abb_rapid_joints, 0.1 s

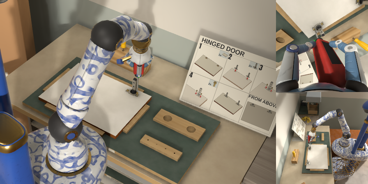R joints 23 23 34 108 -4 37 -31, 543 93 194, 24 22 -95, 72 62 32, 42, tips 0 -27 145, 25 16 145, -26 17 145. Torso joints 576. Base. Camera -597 -817 1411, 57 46 -68, 65 -76 4
MoveAbsJ [22.7,22.9,34.2,108.0,-3.5,37.3,-30.8], vmax, fine, tool0;
g_MoveTo 42.4;
Set_thumb [0.0,-27.0,145.3];
Set_index [25.1,16.3,145.2];
Set_middle [-25.6,16.7,145.3];
Set_torso [576.2];
Set_base [0.0,0.0,0.0];

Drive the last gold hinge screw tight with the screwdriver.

MoveAbsJ [22.6,23.0,34.0,108.3,-3.8,36.8,-30.7], vmax, fine, tool0;
g_MoveTo 27.1;
Set_thumb [-1.0,-9.9,138.3];
Set_index [-15.9,0.7,118.9];
Set_middle [18.6,3.0,115.5];
